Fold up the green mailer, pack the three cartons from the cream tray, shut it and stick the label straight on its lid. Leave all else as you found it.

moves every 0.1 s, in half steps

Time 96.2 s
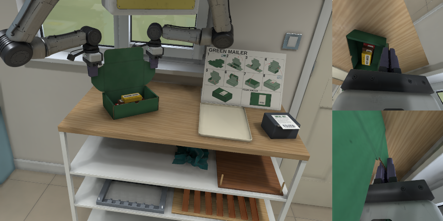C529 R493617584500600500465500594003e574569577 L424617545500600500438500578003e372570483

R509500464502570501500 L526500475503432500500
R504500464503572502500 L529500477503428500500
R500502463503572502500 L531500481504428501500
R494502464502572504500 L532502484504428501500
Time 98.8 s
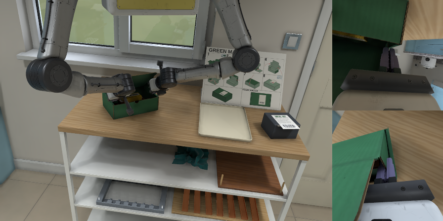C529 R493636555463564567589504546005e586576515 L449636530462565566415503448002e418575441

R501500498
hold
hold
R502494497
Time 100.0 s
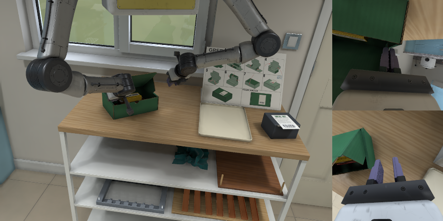C529 R516626561470578555588500547026e606562528 L449636530462565566415504448002e418575441

R472496581456500475500
R457494578452500474500
R442494569451500476500
R431494556453498476500
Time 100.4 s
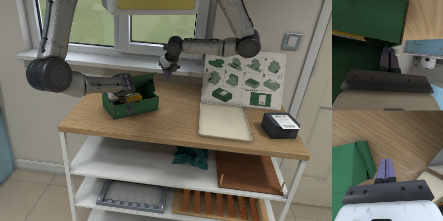C529 R508625578486596526588500547000e593570549 L449636530462565566415504448002e418575441

R417496526464498481500
R406500493478500489500e392546532
R402508468486500492500e397540511
R403508463489500494500e398534500
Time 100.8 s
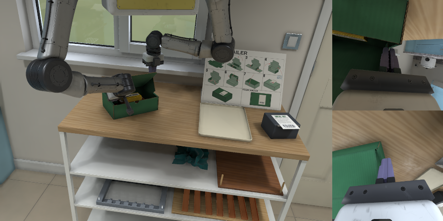C529 R488625579497600506588500548000e569580557 L449636530462565566415503448002e418575441

R404506462491502496500e400528494
R407508461491502496500
R424524464
R448542466498500499500
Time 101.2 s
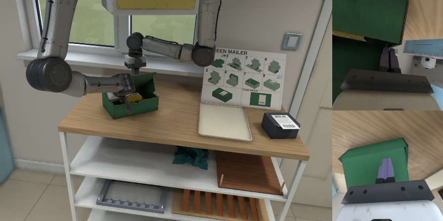C529 R470627571500600500588500548000e549585555 L449636530462565566415503448002e418575441

R472542477
R492528491 L500500500503500500526
R500514500
R503506500
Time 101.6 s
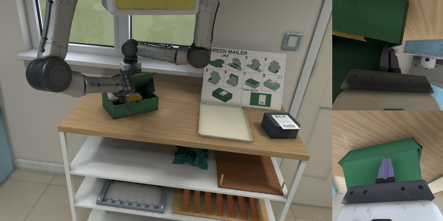C529 R465634568500600500588500548000e545586553 L449636530463565566415504448002e418575441

hold
hold
hold
hold
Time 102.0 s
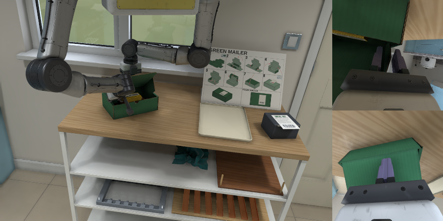C529 R465634568500600500588500548000e545586553 L449636530462564567415504448028e418575441

hold
L501498498
L507484488499502502500
L516468475499504502500
L522460464499504502500
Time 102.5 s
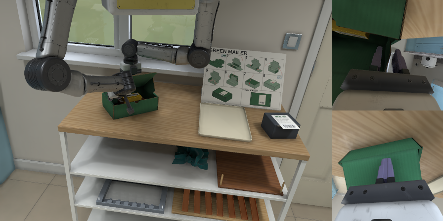C529 R465634568500600500588500548000e545586553 L450632527463564567414503449028e418573438

L522460459500504503500
L512466457501520516500
L499472454499544532500
L490474456499558542500
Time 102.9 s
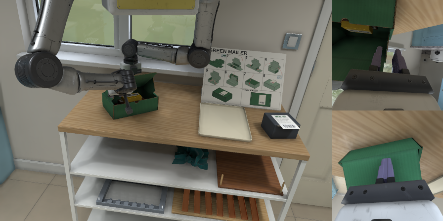C529 R465634568500600500588500548000e545586553 L453625518467561573407492465028e413568432

L492476457501560543500e418470494
L497474463501560543500
L500472473501560543500
L506466489499560542500
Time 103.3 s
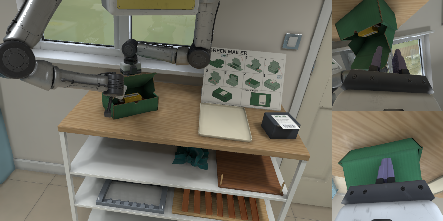C529 R465634568500600500588500548000e545587553 L452619510485553584408461508028e396561431

L510460503499560542500
L517454517501560543500
L523450527501560543500
L523450532501560543500e456500537
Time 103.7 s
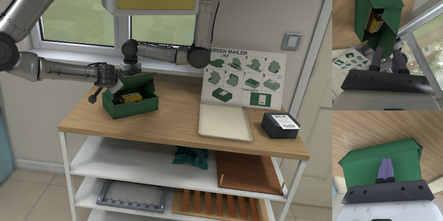C529 R465634568500600500588500548000e545587553 L456609513508552585438436545028e386558434

L522452531499558542500e457504545
L515466521500540527500
L505486506502516511500
hold
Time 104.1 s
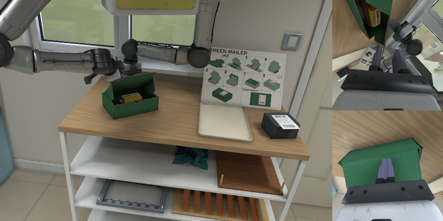C529 R465634568500600500588500548000e545586553 L459602518521555581468426559028e380558441

L501502498500500500500
hold
L502502501500500500472
L509520519506498505500
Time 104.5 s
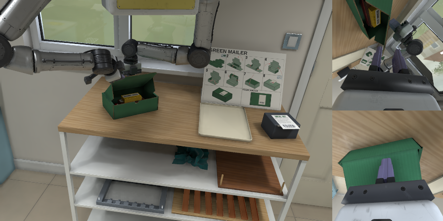C529 R465634568500600500588500548000e545586553 L459602518521555581468426559028e380558441

L516542542516496509500
L518544550512496507500
L512532544506498502500
L507518528
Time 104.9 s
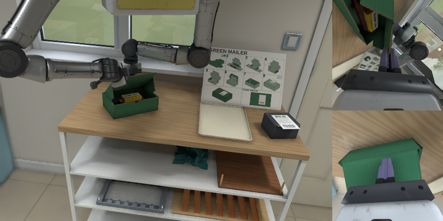C529 R465634569500600501588500547000e545586553 L462610526517549585470420552003e387566444

L503510520502500501500
L501512513517500510500
L501520508539500521500e524516501
L502528507555498530500e529526514
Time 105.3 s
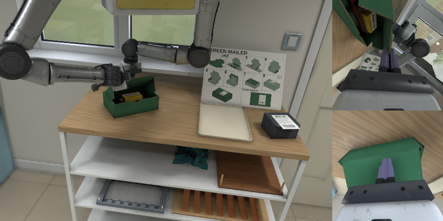C529 R465634569500600501588499548000e545586553 L463612526514539591477412541002e390567443

L501530508563498536500e532534531
L501530513566498539500e537542544
L498530516568498540500
L497528518564498537500
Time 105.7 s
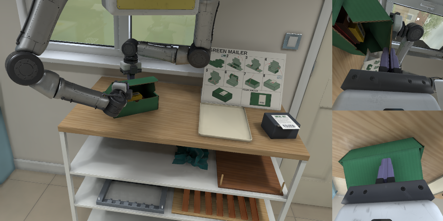C529 R465634569500600501588499548000e545586553 L463618525510494599503400494002e397575451

L497524518558498533500
L497518518545498526500
L498512516535500521520
L500498510502500501500
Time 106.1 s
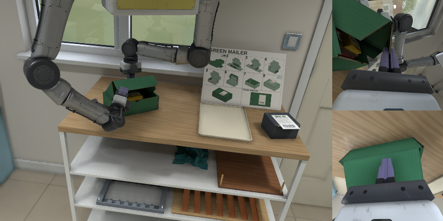C529 R465634569500600501588499548000e545586553 L462623526514462591523412459002e404582461

L505480504459500478500
L506470499433500463500
L502470494425500460500
L498476476445500470500
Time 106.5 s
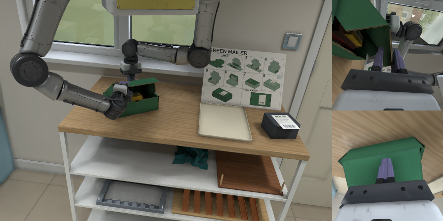C529 R465634568500600500588500548000e545586553 L463618527509499600501400499022e397575451

L496482455475500484500
L494490444491500496500
L496492442494500498478
L503492462492504514500
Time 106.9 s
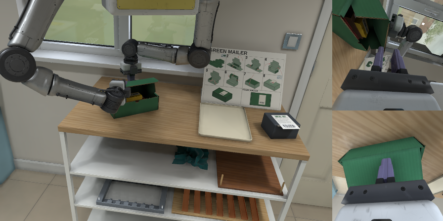C529 R465634568500600500588500548000e545586553 L462615516509512599494401512022e393568443

L513492489488510541500
L517494507487514555500
L519494511486516559500
L518494509486516559500
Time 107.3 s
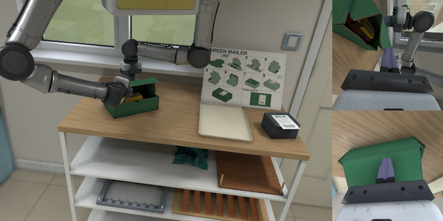C529 R465634568500600500588500548000e545586553 L465613516512525596530407521000e395566438

L518492509484514558500
L517494507484514558500
L518494509486516559500e537502483
L516492509486516559500e538506488
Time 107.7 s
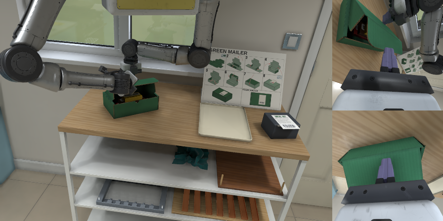C529 R465634568500600500588500548000e545586553 L470612518508541591569432524000e403565432

L516492509486514559500e542506491
L517492507484514558500e545508493
L516492509484516558500
L510494507489512542500
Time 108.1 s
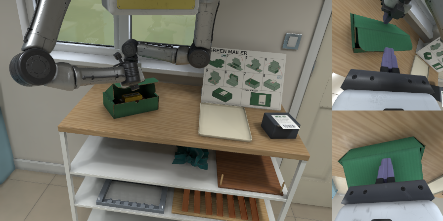C529 R465634568500600500588500548000e545586553 L473610520499551586591466522000e412567431

hold
hold
hold
hold
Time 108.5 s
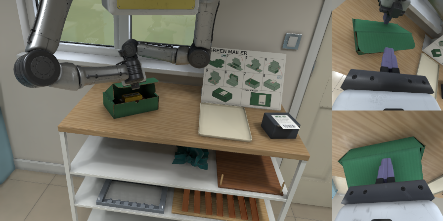C529 R465634568500600500588500548000e545586553 L473610521495553584596478519000e414567431

R501506498 L503526500503502502500
R502506501 L505548504505504504500
R503508502 L498542513
R505508504 L491528518502500501500
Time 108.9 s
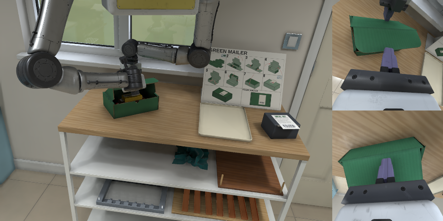C529 R465634568500600500588500548000e545586553 L473618523496551586596479517000e414570434

R505508504 L489532519508500503500
L491542516514500508500
L489542522519500511500
L491536526522500511500
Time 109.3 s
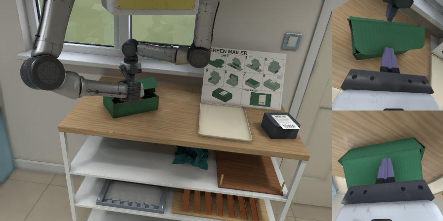C529 R465634569500600500588500547000e545586553 L471626525493541591597484515000e415573438

L487532531523500512500
R507510498 L486530532523500512500
L487528531523500512500
R508512496 L487526528522500511500
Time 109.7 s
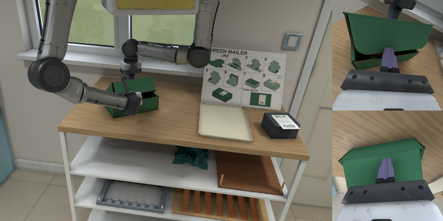C529 R465634569500600500588500547000e545586553 L468633531490524596599490513000e415578447

R508514496 L488522526520500510500
R509514494 L491518523517500510500
R509518494 L495510514514500508500
R509522494 L500502507512500507500
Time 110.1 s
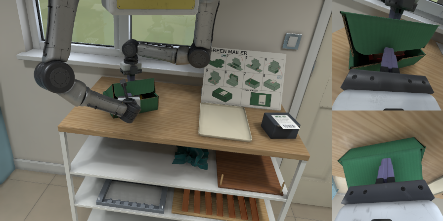C529 R465635568500600499588501547000e546586553 L467636534489512599599495512000e417581453

R509522494
hold
hold
hold
R508516499 L498498503502502501500
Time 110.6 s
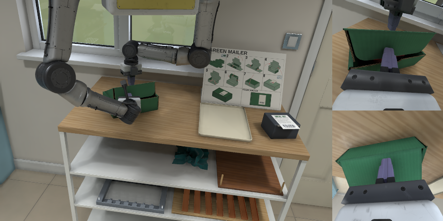C529 R465636568500600499588501547000e546586553 L467636534489510599599496512000e417582454

R508518499 L496498505502504501500
R510520497 L497498500
R511524496 L501498496
R512528494 L506498489
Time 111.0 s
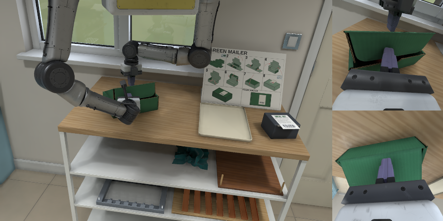C529 R465636568499600499588501547000e546586552 L467636534491510599599496510000e416582454

R512532494 L511496481
R511532496 L519496467
R510526497 L523498455
R508520499 L520500463
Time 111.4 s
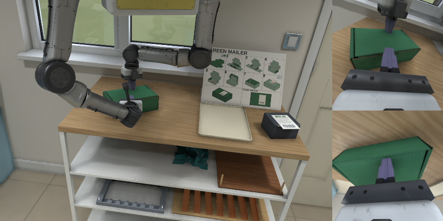C529 R466641567500600499588501547000e546587551 L470636527490510599599496510000e418581451

R508522499 L514500478
L507500490
R508522499
L500500497
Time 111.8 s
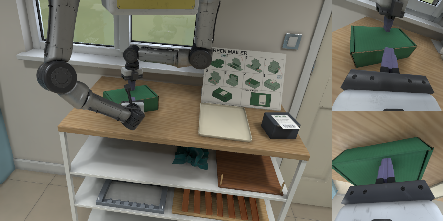C529 R466641567499600501588501547000e547587551 L472636524490510599599496510000e419580450

hold
hold
hold
R508504499 L477472473498496496540
R508488499497500498526 L449448448494492491540
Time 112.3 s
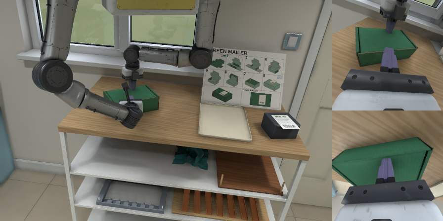C529 R467641567500600500588500547000e547587551 L469632521488511599599494512000e417579448

R513476499498500499500 L423456439485480479540
R521468505 L406472448479466467540
R529468504 L401482452476458462540
R527470500 L399486448474458461540
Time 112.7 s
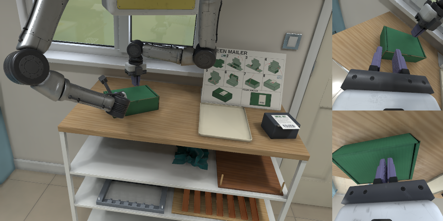C529 R472634567500600500588500548009e551586552 L449626509470532590589476538033e406567434

R528472503500498500500e531492513 L399488448475458459540e441442462
R531474505503494500500 L401488449475458459540
R532478507509488502500 L401488449474458461534
R533482502512482504500 L403488446474458461500
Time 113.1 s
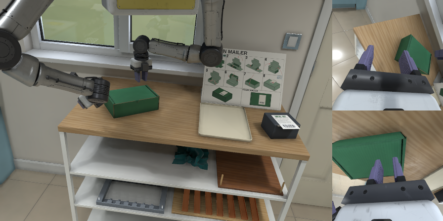C529 R478628568498600504585499553026e559584554 L427623497459559570562463569069e392554426

R536486504513480502500 L405488447474458461500
R538486506513478502500 L405486447474460461500
R536486504515478503500 L406486446474460461500
R536488504515478503500 L408486447474460461500
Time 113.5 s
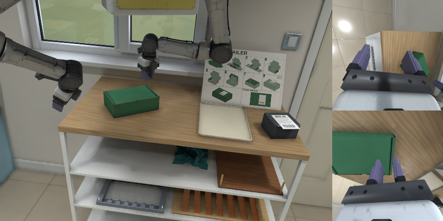C529 R487625569495599515575494566026e569581556 L407620485463582543526465590080e372536427

R536488504515480503500 L411486449474460461500e385402572
R535486506515480503500 L410486446474460461500e382396602
R535486506515478503500 L409486445473460463500e392384617
R536486504513478502500 L410484446471460461500
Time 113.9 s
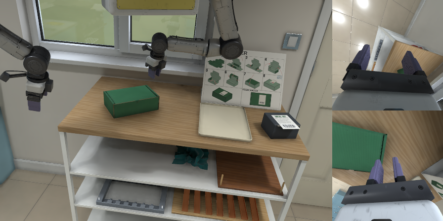C529 R495622570489596524563488576026e580575558 L387617474481597517489481598080e348513447

R536486504513480502500 L410482446471458461500
R532488504513480502500 L417482451474462464500
R520494503509488502500 L448488469484476478500
R509498502
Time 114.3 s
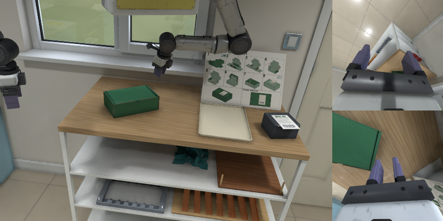C529 R500620571484594530555483582026e589570560 L373613466500600500465500594080e339493466

hold
hold
L498500499
B499499493
B499498482
